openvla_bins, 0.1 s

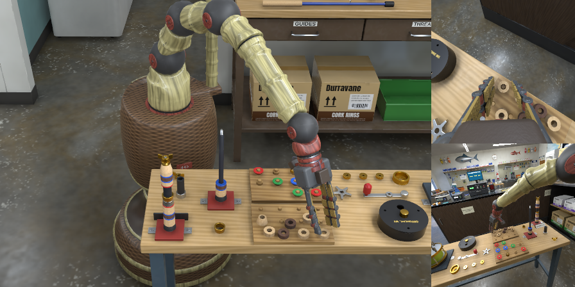R 300 219 1560, 25 94 23, -82 33 -46, 43. Base. Camera 1153, 0 -81 -59

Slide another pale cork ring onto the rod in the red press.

128 131 130 128 128 128 83 128 128 128
